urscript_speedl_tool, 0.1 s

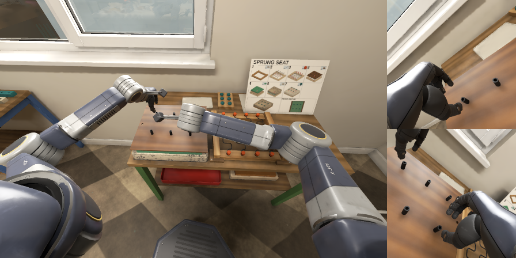R -14 460 405, 1 99 13, 4 -13 99, 32, tips 15 23 124, 23 70 125, 6 70 125, -10 40 66, -22 39 59. L -189 459 532, 1 99 13, -5 13 -99, 24, tips 15 -20 125, 15 -74 125, 7 -43 74, -10 -40 66, -22 -39 59. Base. Head 11 50. Camera 611, 0 77 64, 100 0 0

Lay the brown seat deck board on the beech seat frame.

speedl(in_tool([0.000, 0.000, 0.000, 0.00, 0.00, 0.00]), a=5) # right
rq_move(170) # right
set_thumb([0.000, 0.000, 0.000]) # right
set_index([0.000, 0.000, 0.000]) # right
set_middle([0.000, 0.000, 0.000]) # right
set_ring([0.000, 0.000, 0.000]) # right
set_little([0.000, 0.000, 0.000]) # right
speedl(in_tool([0.000, 0.000, 0.000, 0.00, 0.00, 0.00]), a=5) # left
rq_move(179) # left
set_thumb([0.000, 0.046, 0.005]) # left
set_index([0.006, -0.048, 0.011]) # left
set_middle([-0.005, -0.005, 0.060]) # left
set_ring([0.000, 0.000, 0.000]) # left
set_little([0.000, 0.000, 0.000]) # left
set_base([0.000, 0.000, 0.00])
set_head([0.00, 0.00])
